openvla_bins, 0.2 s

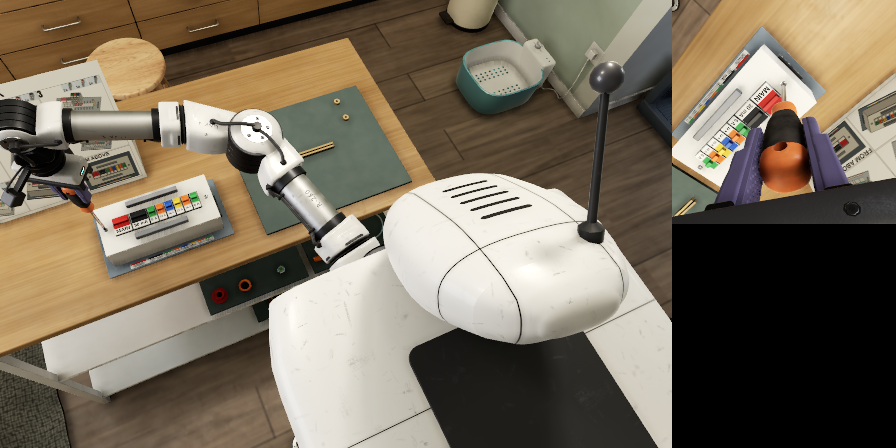R -507 -57 963, -7 42 91, -99 -16 0, 31. Base. Camera 1118, 8 -44 -89

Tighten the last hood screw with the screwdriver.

127 127 128 121 168 208 49 128 128 128
